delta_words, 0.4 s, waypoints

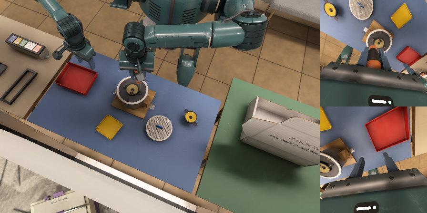R -275 746 503, 0 100 1, -86 -1 52, 54. L -45 649 387, 0 100 0, -100 0 4, 29. Base. Camera 903, 5 92 38, 100 -5 0

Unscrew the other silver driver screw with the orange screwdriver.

R right 0 L up 5 away 1 ccw 7 close 29 B500500500
